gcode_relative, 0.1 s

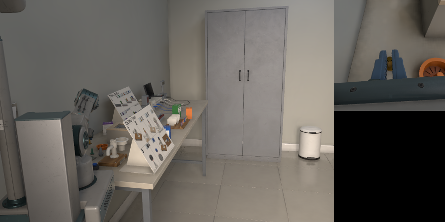R 872 143 62, 80 -12 -59, -14 -99 0, 8. Base. Camera -1038 -361 654, 97 1 -22, 0 -100 -4

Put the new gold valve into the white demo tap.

G91 G1 X-9.4 Y-6.1 Z16.7 A0.0 B0.0 C-0.5 S0.0
